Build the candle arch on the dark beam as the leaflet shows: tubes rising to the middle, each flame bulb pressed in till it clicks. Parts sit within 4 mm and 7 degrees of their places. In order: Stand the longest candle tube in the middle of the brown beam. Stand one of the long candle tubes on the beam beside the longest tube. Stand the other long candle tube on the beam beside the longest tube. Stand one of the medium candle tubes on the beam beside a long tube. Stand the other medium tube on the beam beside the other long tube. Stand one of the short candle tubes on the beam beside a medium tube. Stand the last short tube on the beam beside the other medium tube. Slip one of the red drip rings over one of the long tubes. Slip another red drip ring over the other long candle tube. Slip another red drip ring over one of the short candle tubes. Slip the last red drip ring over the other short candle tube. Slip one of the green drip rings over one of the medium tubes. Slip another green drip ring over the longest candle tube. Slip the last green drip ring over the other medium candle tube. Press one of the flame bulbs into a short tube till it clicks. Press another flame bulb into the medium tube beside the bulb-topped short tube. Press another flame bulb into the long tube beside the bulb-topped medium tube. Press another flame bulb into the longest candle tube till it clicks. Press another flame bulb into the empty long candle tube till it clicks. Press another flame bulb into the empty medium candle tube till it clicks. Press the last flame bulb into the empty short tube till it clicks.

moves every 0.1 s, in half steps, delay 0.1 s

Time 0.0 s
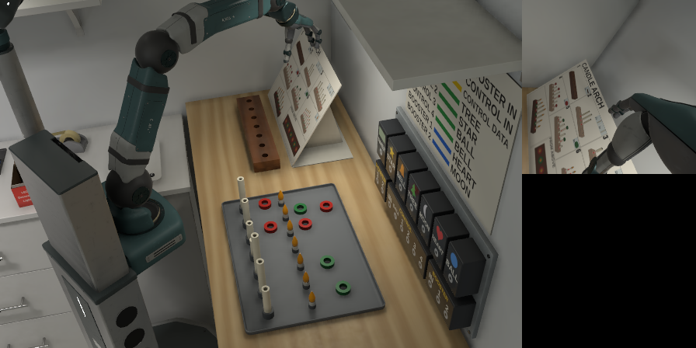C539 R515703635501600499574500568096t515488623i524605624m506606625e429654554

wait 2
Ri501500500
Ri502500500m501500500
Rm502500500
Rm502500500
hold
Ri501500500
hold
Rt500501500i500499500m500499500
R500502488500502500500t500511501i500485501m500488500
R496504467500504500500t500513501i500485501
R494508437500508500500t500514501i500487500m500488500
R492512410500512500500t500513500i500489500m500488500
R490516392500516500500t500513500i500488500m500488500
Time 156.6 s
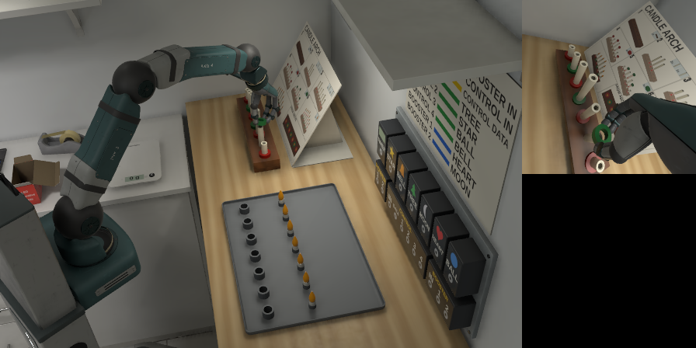C539 R483748616479596480569529567027t515524624i524567625m506565624e415667544

R495504495500500500500
R491502491
R491504493502500498500t501511498m501498500
R497506496505500495500
R500508500507500493500
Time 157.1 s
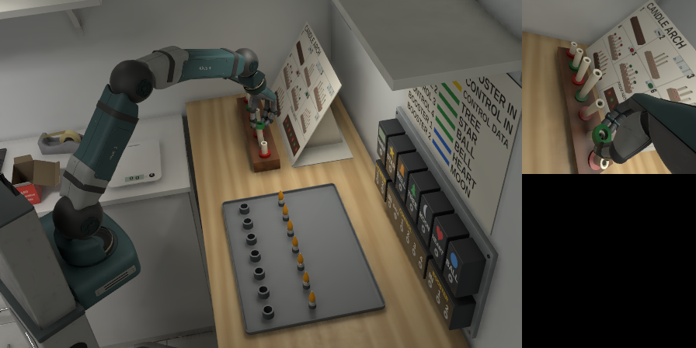C539 R481750614480596481569527567027t515524624i524567625m507566625e414665543

R500506500509500491500
R500504500t501509498i499493499m500498499
Rt501507499i499494499m500499500
hold
hold
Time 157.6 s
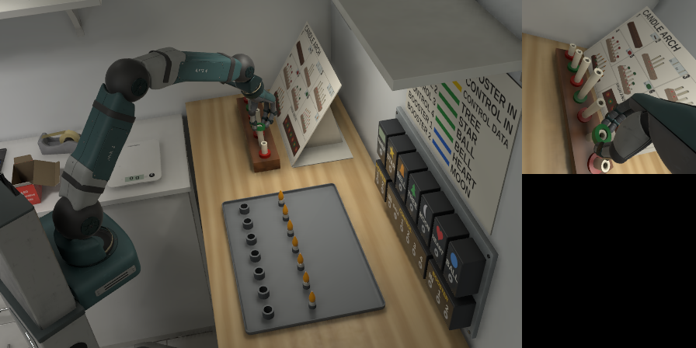C539 R482751615484598485570522568028t515524624i524567626m507566625e413664541

R500502500502500498500
R500504500505500495500t502507498
R498504498507500495500t502506499i499495499
R498502498507500495500
R500504500505500495500t501507498
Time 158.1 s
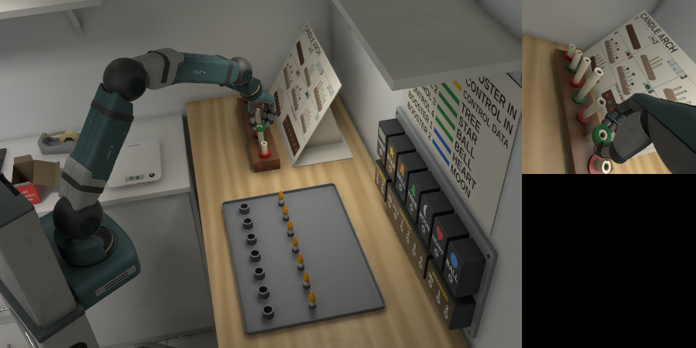C539 R481751614488599489571516569028t516524624i524567626m507566625e411662540

R500504500505500495500i499494498
R498504500505500495500
R498506498507500495500
R500508500507500493500
R500516500505500495500t501508499m500498499
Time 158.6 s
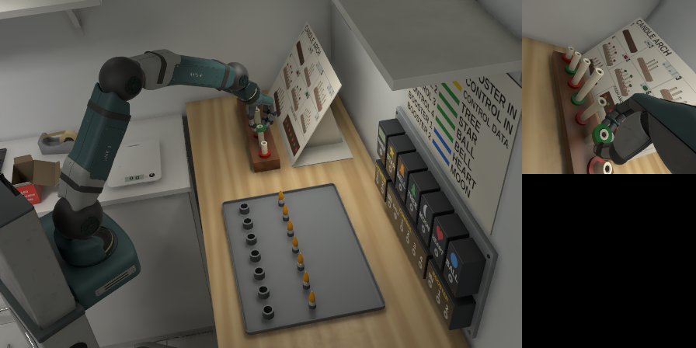C539 R482753615493600494571509569028t515524624i523567625m507566625e410661539

R500536500502500496500t501509499
R500556500502500498500
R500562500
R500552500t501506498i500495499
R500530500t500502500i500498500m500499500
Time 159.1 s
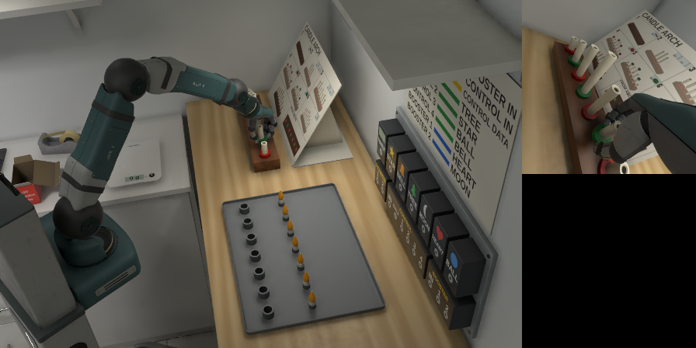C539 R482765615495600496572507570028t515524624i523567625m507566625e413664542

Rt500499500i500501500m500501500
Rt500497500i499503500m500503500
Rt500496500i500505500m500505500
hold
Rt500499500i500503500m500504500
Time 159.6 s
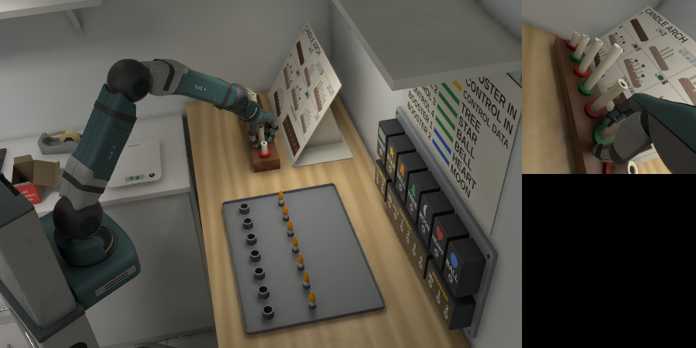C539 R482766615495600496572507570036t515520624i524572626m507571625e413665542

hold
R500498500t500498500i500503500m500504500
R500480500
R500458500
R500432500
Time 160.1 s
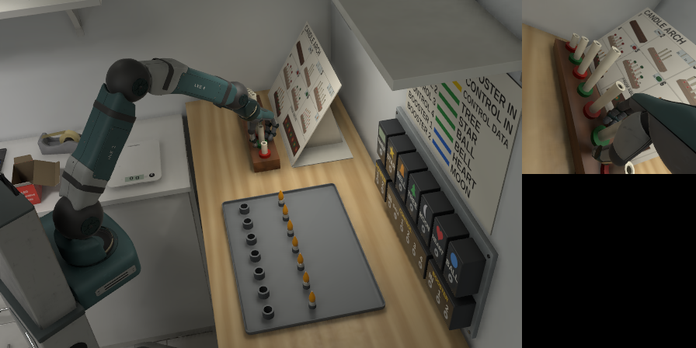C539 R482762615495600496572507570042t515518624i524575626m507575625e412663541

R500418498t500506500i500494500m500495500
R503428490
R505448476500504500500i500494500m500495500
R511468447502508498500t500504500i500496500m500496500
R516482417502514496500t500503499i500497499m499498499
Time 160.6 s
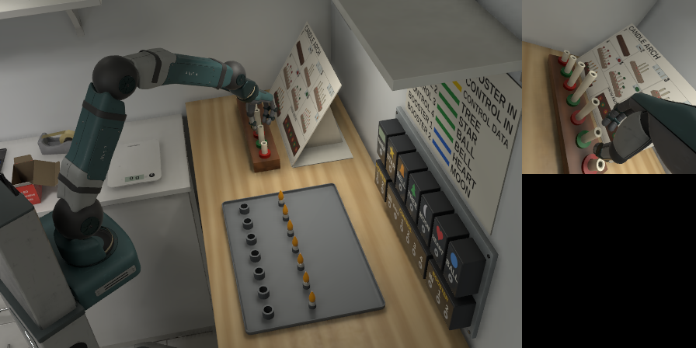C539 R483747609496600496574506567030t515524624i524568626m507569625e407657534

R521494398505518495500t500502500i500499500m500498500
R524504390505520495500t500503500i500498500m500498500
R524514388503520494500t500500501i500501500m500499500
R524520386503520494500
R524524386503520492500i500501500
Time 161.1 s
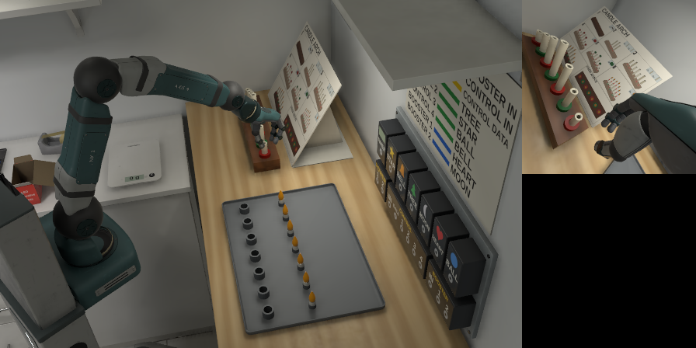C539 R489749579501600502585498552026t515526625i524567625m506567625e402651521

R522528388503522492500
R522536392503522494500
R520542402500520496500
R517542428500514496500
R511536457498508498500
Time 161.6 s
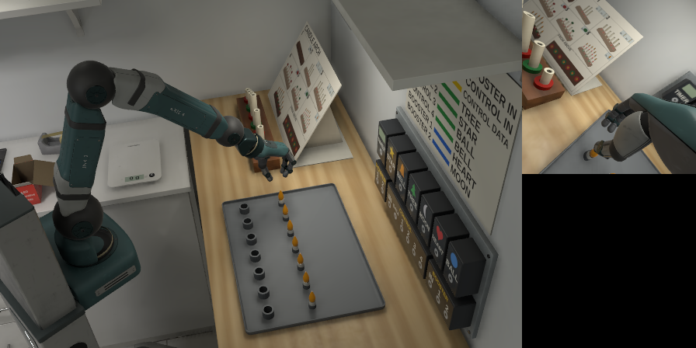C539 R493758557506600503593493537026t515526625i524567625m506567625e402651516

R507522479
hold
hold
hold
R502524500
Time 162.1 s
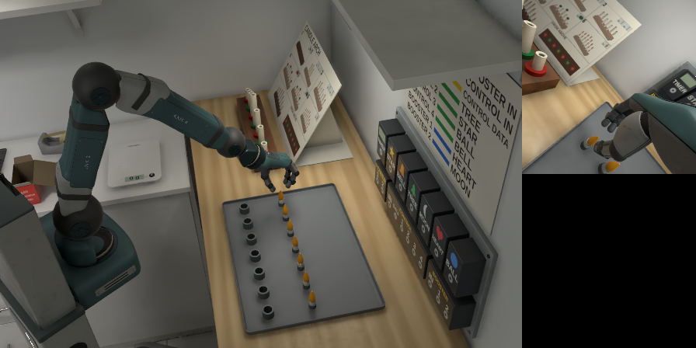C539 R494760555507600502593493537026t515526625i524567625m506567625e404651516

R504546500t500507499i500495500m500496500
R504558500
R502554500t500506500i500495500m500496501
R500534500t500504500i500495500m500496500
Rt500503500i500495500m500495500
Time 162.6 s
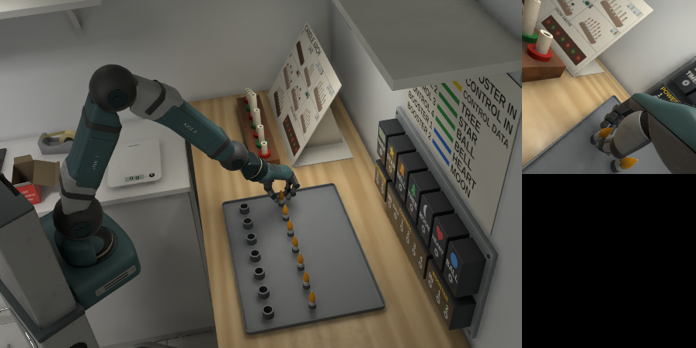C539 R494772555506600502593493537013t515533625i524560626m506561625e412655519

Rt500499500i500495500m500494500
Rt500501500i500499500m500500499
R500498500t500502499i500500499
R500486502t501505499i500499499m500501500
R500472504
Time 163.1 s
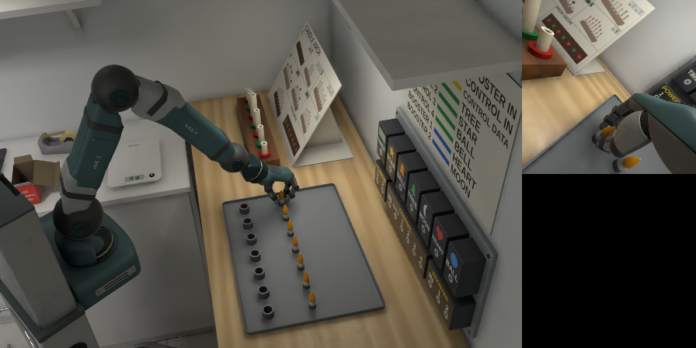C539 R494771555506600502593493537011t515533624i524559625m506560625e411655518

R501464522500496500500t500503500
R503464545500492500500t500502500
R505466573500486500500
R507466594500484500500
R507468604500482500500
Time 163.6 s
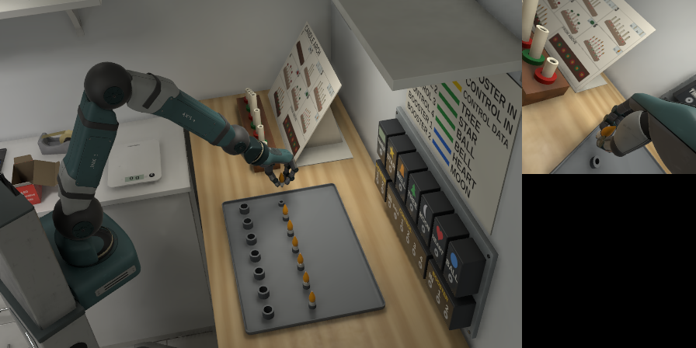C539 R496761572506600503588493546010t515534625i524559625m506559625e409654521

R507472608500482500500
R507474610502482500500
R507474610502484500500
R503474609502484498500
R501476609502484498500
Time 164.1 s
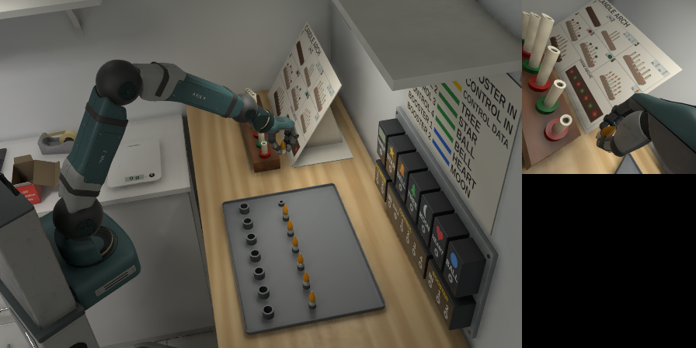C539 R498755597505600504581493558010t515534625i524559625m506559625e412659531

R499478609502484500500
R499478609500486500500
R497478608502486500500
R493480608502486498500
R489482607502486498500
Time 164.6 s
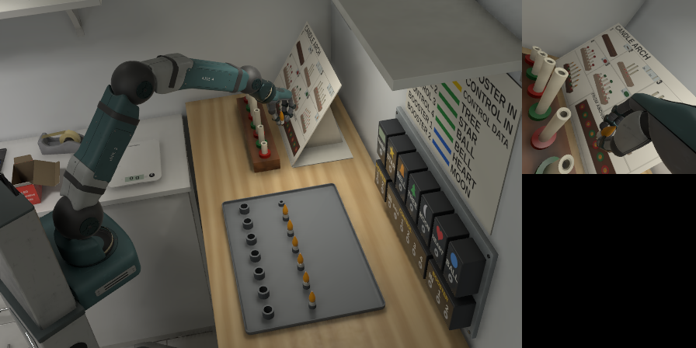C539 R497749628505600505572493569010t515534625i524559625m506559625e416667543

R484482609500486500500
R480482608500486500500
R475484608502486500500
R469486605502486498500
R463488602502486498500
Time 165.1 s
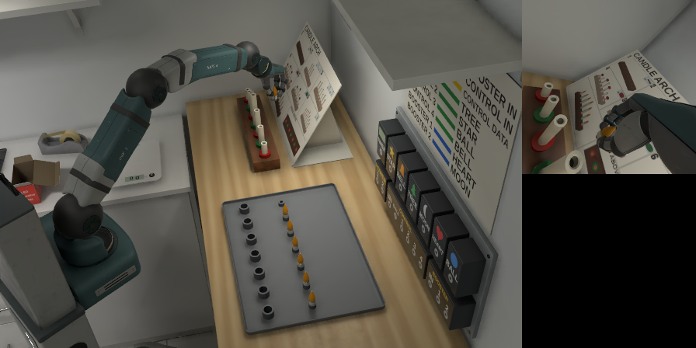C539 R492745653504600505563494577010t515534625i524559625m506559625e419681558

R453492599502486500500
R442496594502486500500
R433504582502486500500
R429508570502486500500
R440516547500488500500
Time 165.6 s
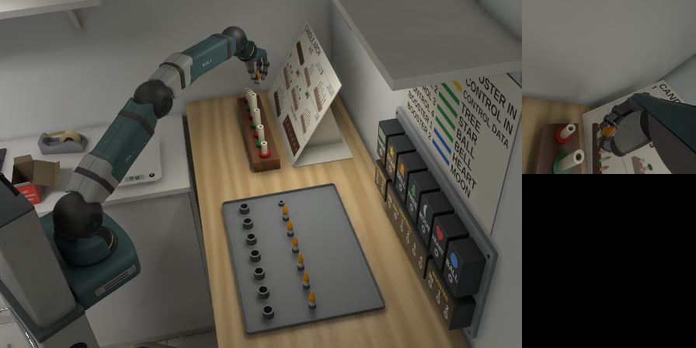C539 R477745675504600506553493585010t515534625i524559625m506559625e416697571

R457518525
R476512511502496500500
hold
hold
hold
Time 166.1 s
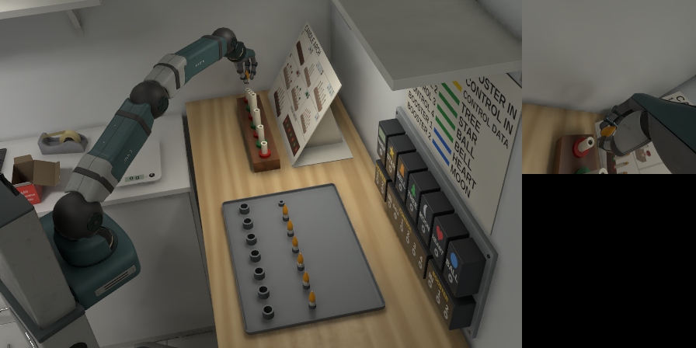C539 R471747679504600506550493586010t515534625i524559625m506559625e414697572

R498510498
R498522498
R498526498
R500522498
R500518500
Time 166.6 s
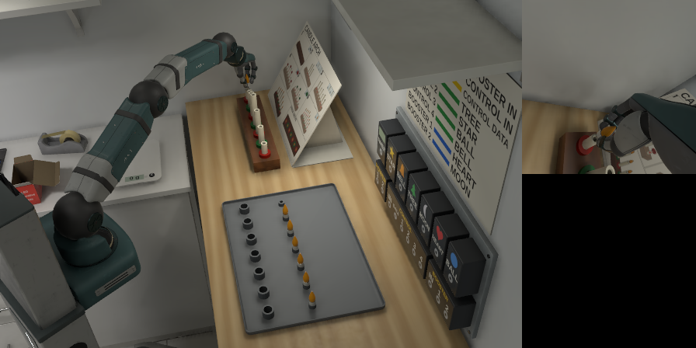C539 R471752678504600506550493586010t515534625i524559625m506559625e414696572

R500516500
R500510500
hold
R500500500500500500500
hold
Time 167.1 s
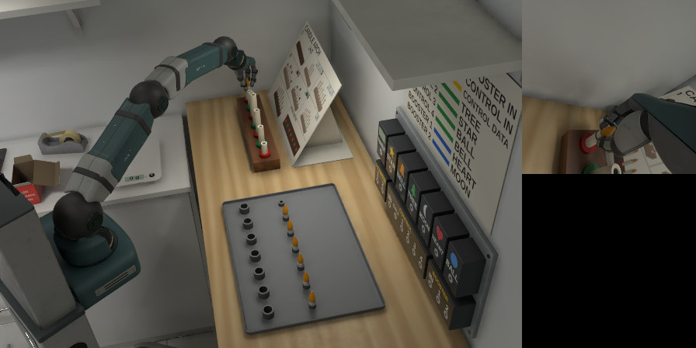C539 R471754678504600506550493586010t515534625i524559625m506559625e414697572

Rt502504499i499497499m500499499
Rt503511497i499493498m500496498
Rt503519493i498489496m499492496
Rt503522491i497487495m499491496
Ri497486495
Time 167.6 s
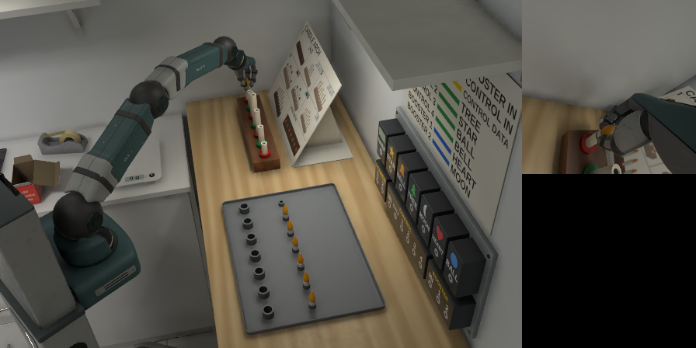C539 R471754678504600506550493586004t514538623i524559625m506555623e414697572

R500506498t504520492i497485495
R500514498t504513495i498488496m500498499
R500520500t504512496m501499500
R500524500t504515495i496486495m500498500
R500524500t504517494m500497499
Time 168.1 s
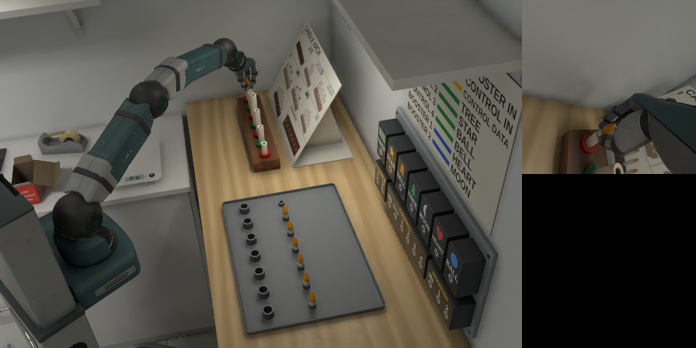C539 R471755678504600507550492586003t514538623i525559626m506554623e414697572

R502520500t505519492i496484494m500495498
R502510500
R500500498m500496498
R500490498
R500482500
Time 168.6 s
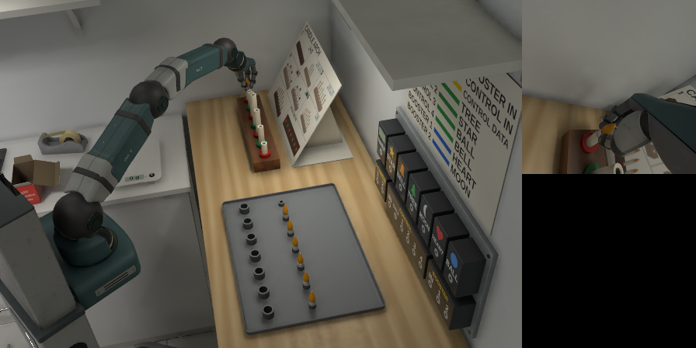C539 R471755678504600506550493586003t515539623i525560626m506554623e414697572

R502484500t504512496i496486495m500499500
hold
R500500498
Ri497486495
hold
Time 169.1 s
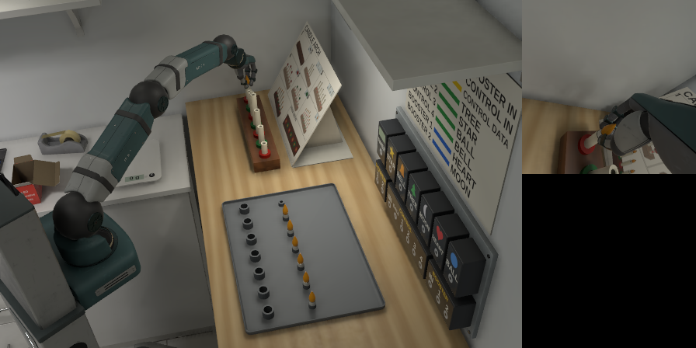C539 R471753678504600506550493586004t515538624i524560626m506554623e414696572

R502502500
R502510500
R500520498t503510497i498490497
R500516498t501503499i499496499m500500499
Rt500499500i500501500m500501500
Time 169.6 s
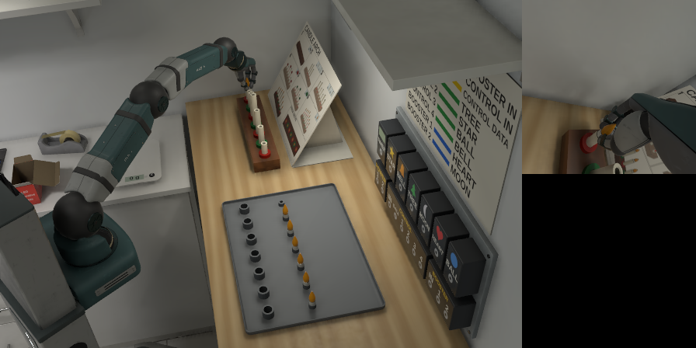C539 R471755678504600506550493586005t515537624i524560626m506554623e414697572

Rt500497500i500503500m500504500
Rt500495500i500505500m500505501
R500502500m500505501
Ri500502500m500504501
Rt500498500i500499499m500503501
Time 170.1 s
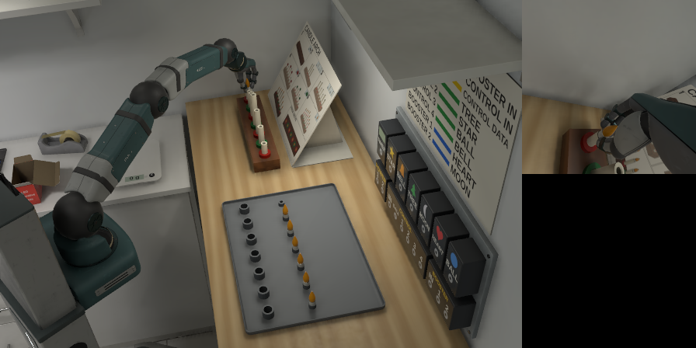C539 R471756678504600506550493586015t515532624i524565626m506560624e414697572

R500496500t500495500i500502499m501507501
R500478500t500495501
R500456498m500505501
R501434494
R504424486500502500500t501499500m500501500
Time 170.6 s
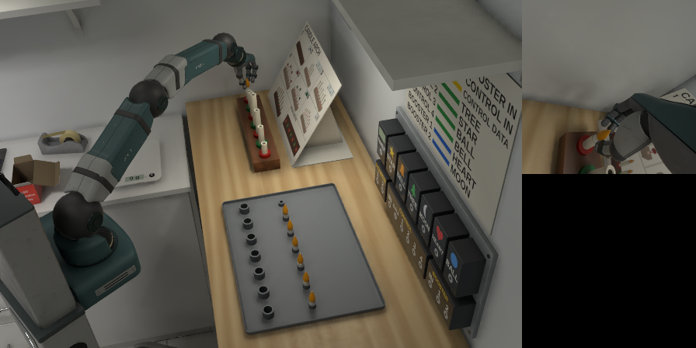C539 R471745678504600506550493586025t515527625i524567625m506567625e414695571

R509424463500504500500
R512438437500506500500
R515454411498508502500
R519470398498510502500
R522482390498512502500
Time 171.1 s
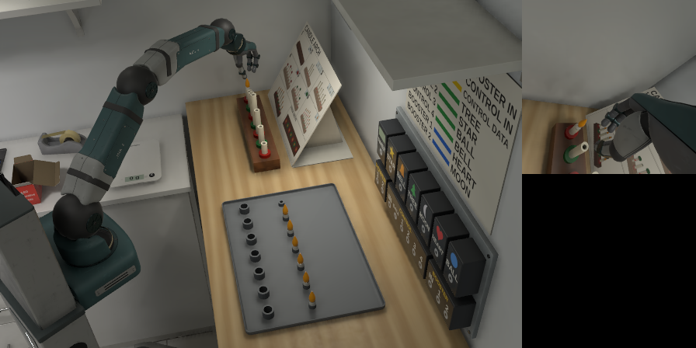C539 R474733661504600506555493583026t515526625i524567625m506567625e411675558

R522490386498514502500
R522498386498514502500
R524504386498514502500
R524506386496516501500
R524510384496516501500
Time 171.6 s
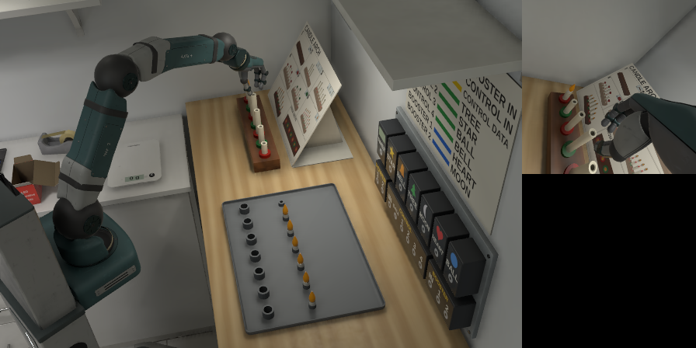C539 R480733628503600504567495574026t515526625i524567625m506567625e406660540

R524512384496516501500
R526516384498518502500
R526518386498518502500
R524520386498518502500
R524520384498520504500
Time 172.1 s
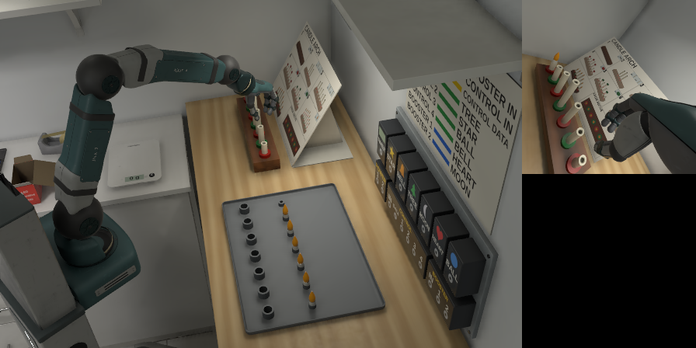C539 R485737602503600503577496564026t515526625i524567625m506567625e401652526

R526522386498520504500
R526524386498520502500
R526526386498520502500
R524528386498522502500
R524532386498522502500
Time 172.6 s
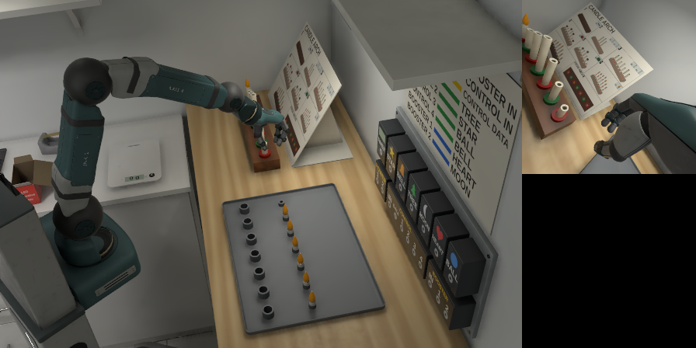C539 R491744573501600501588498548026t515526625i524567625m506567625e398650517

R524534386498522502500
R524538388498524502500
R523546392498522502500
R522552402498520502500
R517550430498514500500
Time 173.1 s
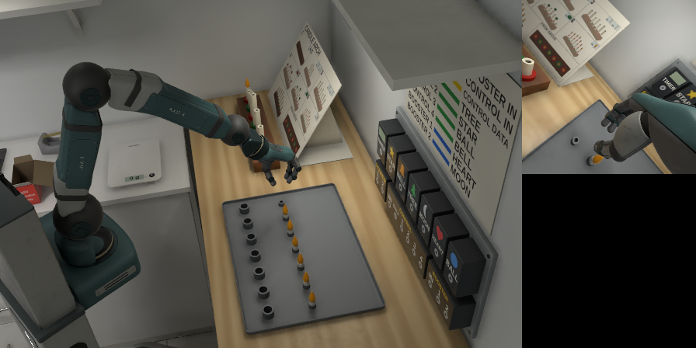C539 R496756544500600500596500528026t515526625i524567625m506567625e401650512

R509542459500508500500
R504526480500504500500
hold
hold
hold
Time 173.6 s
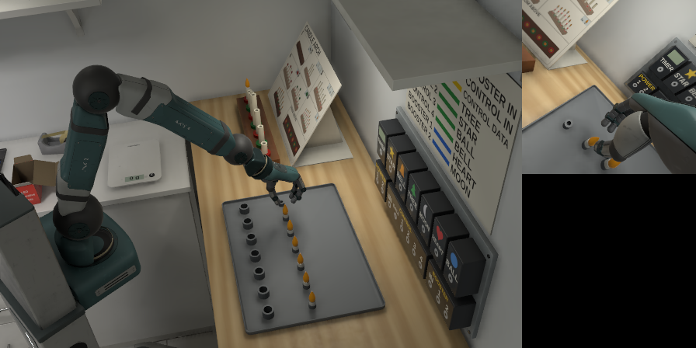C539 R497760541500600500597500526026t515526625i524567625m506567625e405651512

R500524498
R500546498t500506500i500495500m500495500
R502558500
R502552500i500495500m500495500
R500534500t500505500i500495500m500495500
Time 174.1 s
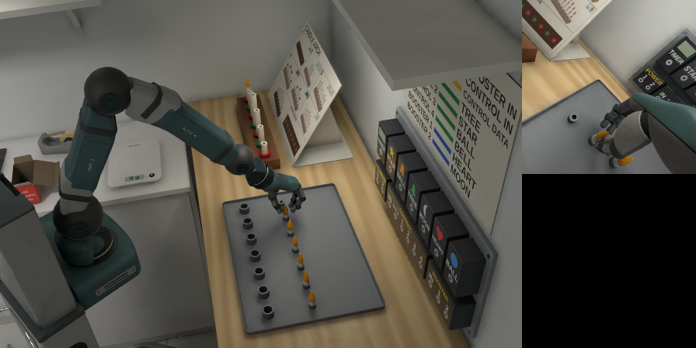C539 R497771541500600500597500526016t515532625i524563625m506562625e411654514

Rt500505500i500495500m500495500
Rt500505500i500495500m500495500
Rt500501499i499501500m500501500
R500498500
R500484500
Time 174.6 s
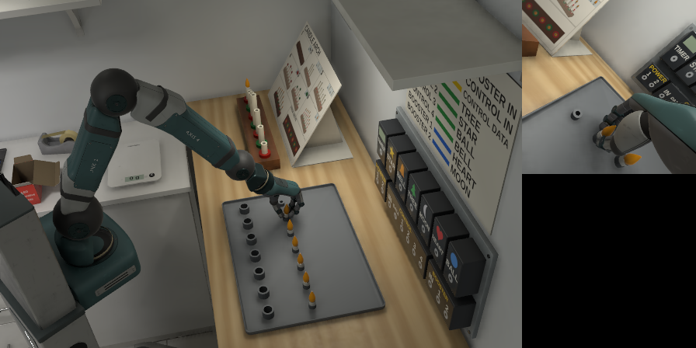C539 R497772541500600500597500526011t515534624i524561626m506559625e412655514

R501466504t500502500i500498500m500499500
R505454523500496500500t500502500
R509448543500490500500
R511450570500486500500
R511452590500482500500
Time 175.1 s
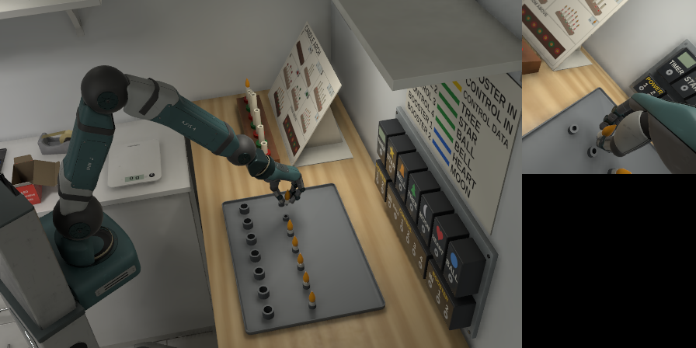C539 R499761549500600500595500531010t515534624i524560626m506559625e408653515

R508458602500480500500
R505464605500480500500
R501468607502482500500
R499470609502482500500
R496470610502482500500
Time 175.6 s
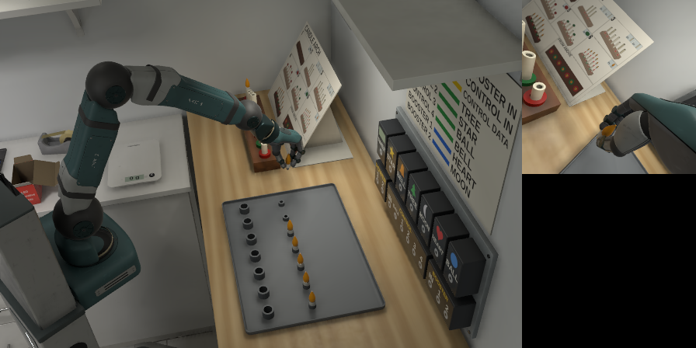C539 R500751576500600500588500547010t515534624i524560626m506559625e409655523

R492472610500482500500
R490474610500482500500
R486476609502482498500
R484478611502482498500
R482478611502484500500
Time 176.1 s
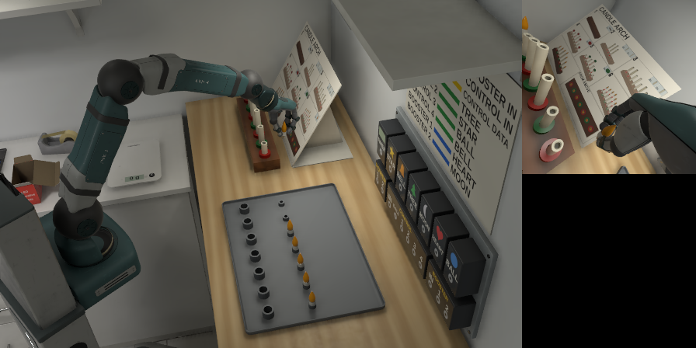C539 R498745604500600500579500561010t515534624i524560626m506559625e412660533

R480478608500484500500
R477480608500484500500
R473482607502484500500
R471484607502484498500
R467486607502484498500
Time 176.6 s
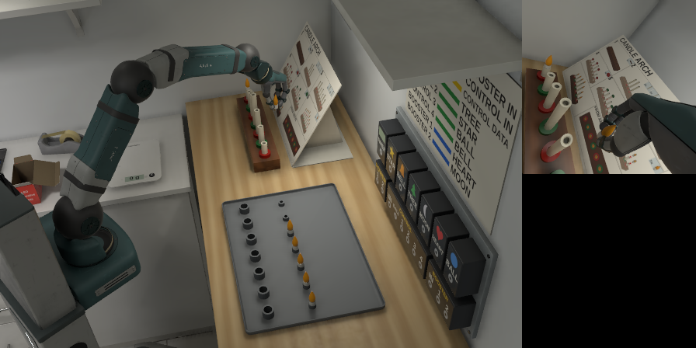C539 R492740631500600500569500572010t515534624i524560626m506559625e415668546

R463488604502486500500
R457490603502486500500
R453494601500484500500
R446502594500484500500
R441510583502486500500
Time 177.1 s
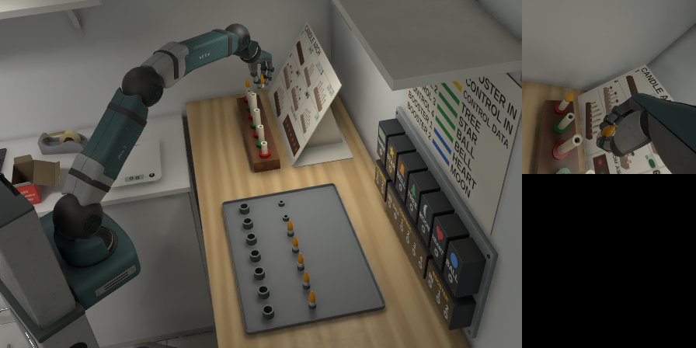C539 R480738660500600499557501582010t515534624i524560626m506559625e416682561

R451516556502490500500
R466518532502494500500
R484512514502496500500
hold
R498500502
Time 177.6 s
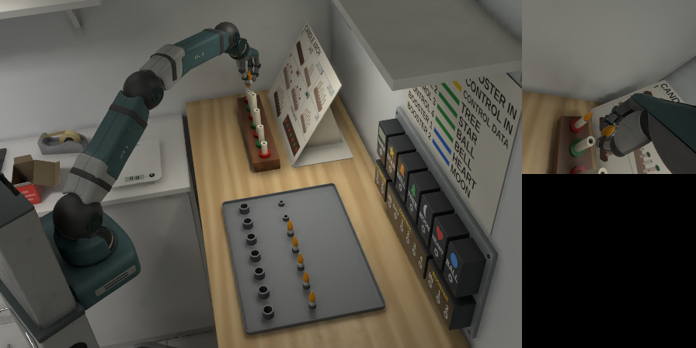C539 R474741666500600500554500584010t515534624i524560626m506559625e414685565

hold
R500502500
R498512498500500500500
R498522498
R498524498
R500524500
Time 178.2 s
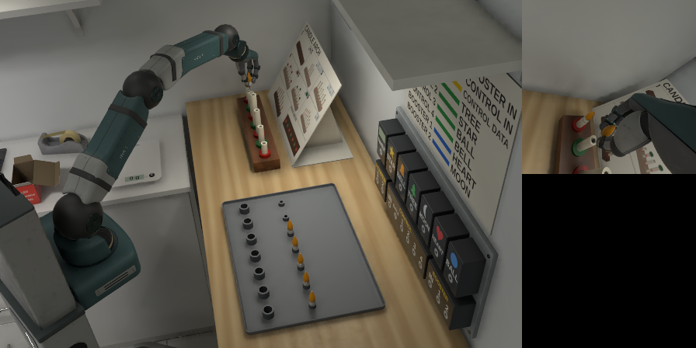C539 R473744666500600500554500584010t515534624i524560626m506559625e413685565

R500520500
R500516500
R500508500
hold
hold
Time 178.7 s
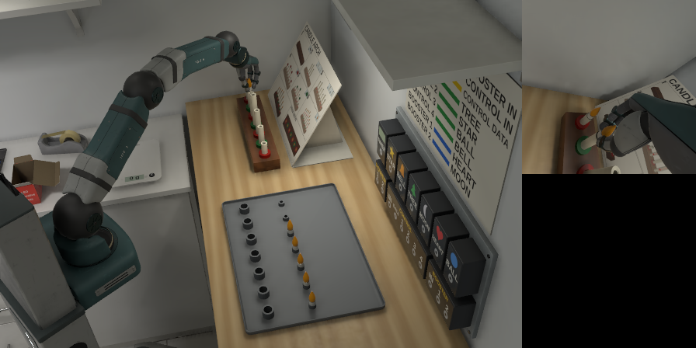C539 R473748666500600500554500584010t515534624i524559626m506559625e414686565

R500500498
hold
hold
Rt501504499i499498499m500499499
Rt502511497i499494498m500495498
Rt503519493i498491496m499492496
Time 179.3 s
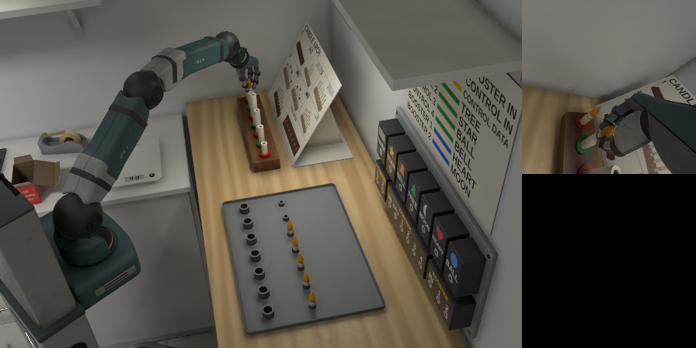C539 R473748666500600500554500584009t515535624i524559626m506558625e414686565

Rt503523491i498488496m499490496
R500502500m499491496
R500508500i498487495
R500516500
R500520500
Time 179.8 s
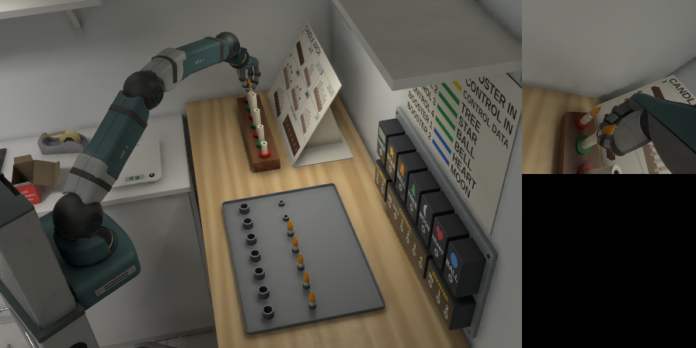C539 R473749666500600500554500584004t516538624i524559626m506555624e414686565

R500526500
R500526500
R500522500
R500512498
R500502498
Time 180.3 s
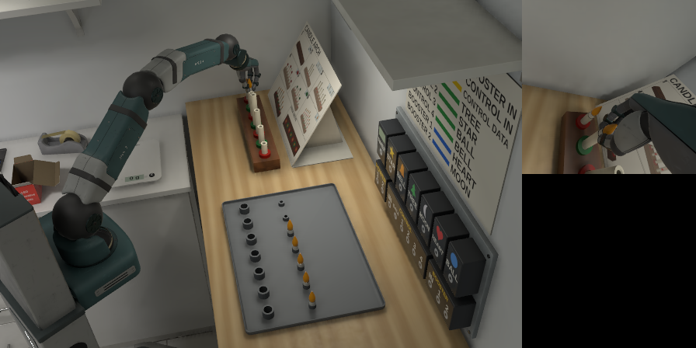C539 R473749666500600501554499584003t516538623i525559625m505555624e414686565

R500492500
R500484500
R500484500
Rt502520492i496486495m500494498
hold
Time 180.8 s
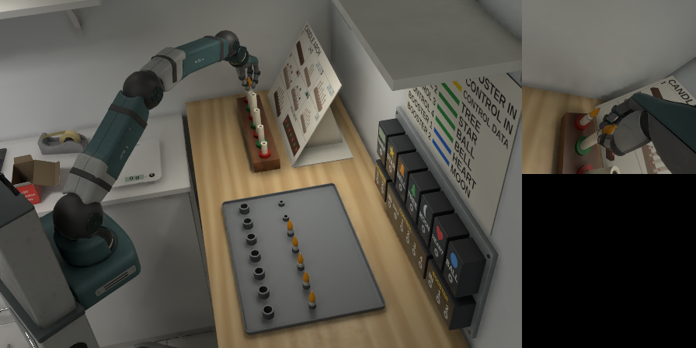C539 R473747666500600500554500584004t516538623i525559625m505555624e413685565

hold
R500500498
hold
R500506500t501517494i498486495m501496498
R500516500t501513495i498488495m501498498
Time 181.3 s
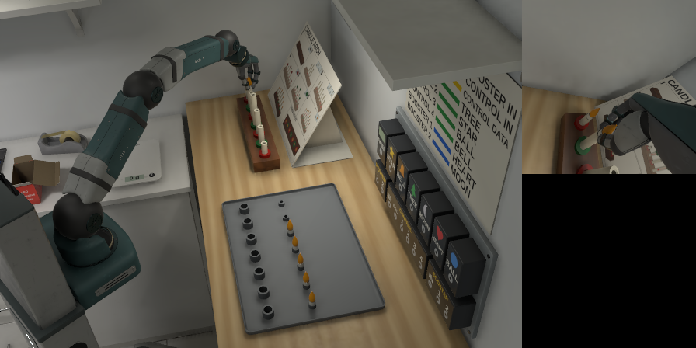C539 R473747666500600500554500584004t516538624i523560626m505555624e413685565

R500518500t500507498i499494498m500499499
R500510500t500501500i499500500m499500500
Rt500498500i499503501m499502501
Rt500497499i499505500m500504500
Rt500496499m500504500
